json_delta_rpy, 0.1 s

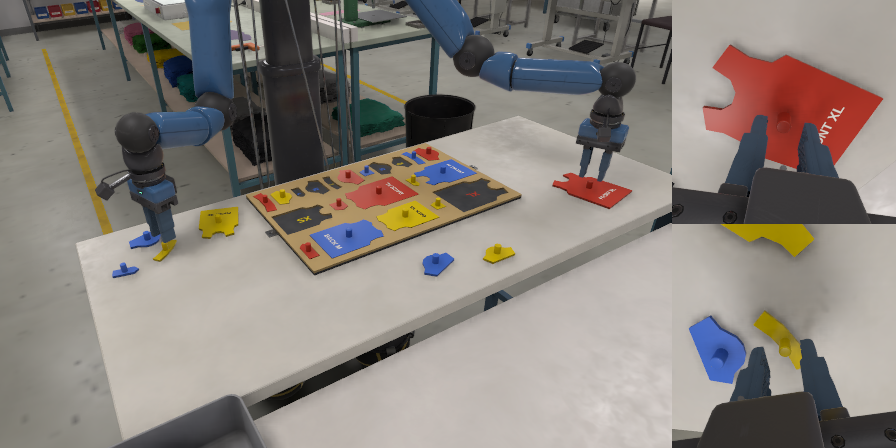R 398 -417 48, 0 0 -100, 85 53 0, 30. L 511 577 46, 0 -1 -100, 81 58 0, 30. Base. Camera 1391 -328 630, -81 24 -53, 31 95 -4

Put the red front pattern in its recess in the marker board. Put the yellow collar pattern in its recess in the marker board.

{"right": {"position": {"x": 0.3, "y": -0.3, "z": -6.5}}, "left": {"position": {"x": 0.2, "y": -0.8, "z": -5.1}}}
